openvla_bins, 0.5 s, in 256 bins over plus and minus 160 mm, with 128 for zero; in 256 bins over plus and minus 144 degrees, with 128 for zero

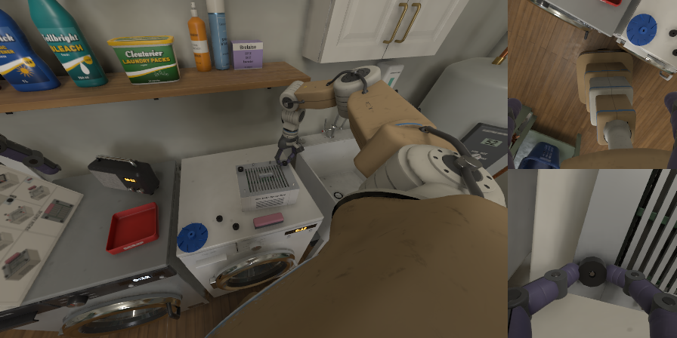R 141 -32 776, -1 71 70, -90 30 -31, 20, tips 0 -19 146, 0 18 146. L -340 32 196, 0 72 70, 71 -49 51, 126, tips 0 75 146, 0 -74 147. Base. Head -45 44. Camera 646, 0 -72 -70

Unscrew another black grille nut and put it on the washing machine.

128 128 128 128 88 89 10 128 128 128 128 128 128 128 128 128 128 128 128 255 128 128 128 128 128 128 128 128 128 128 128
